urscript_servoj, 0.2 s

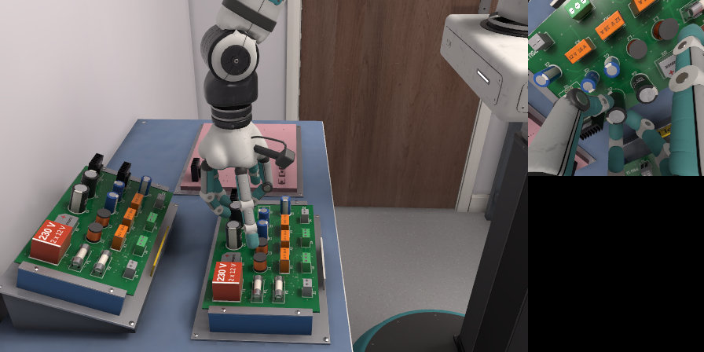R joints -21 43 106 2 30 18, 539 192 71, 0 2 -100, 100 3 0, 19, tips 0 -18 146, 100 -32 140, 11 14 146, -10 14 146, -89 -29 145. Torso joints 816. Base. Camera 455 846 516, 5 -86 -51, -100 -5 -1
servoj([-0.3716, 0.7514, 1.8478, 0.0295, 0.5304, 0.3149])
rq_move(224)
set_thumb([0.000, -0.018, 0.146])
set_index([0.100, -0.032, 0.140])
set_middle([0.011, 0.014, 0.146])
set_ring([-0.010, 0.014, 0.146])
set_little([-0.089, -0.029, 0.145])
set_torso([0.816])
set_base([0.000, 0.000, 0.0000])

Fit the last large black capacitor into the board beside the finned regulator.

servoj([-0.3724, 0.7558, 1.8471, 0.0297, 0.5267, 0.3151])
rq_move(247)
set_thumb([0.000, -0.004, 0.138])
set_middle([0.004, 0.003, 0.139])
set_ring([-0.004, 0.004, 0.140])
set_base([0.000, 0.000, 0.0001])
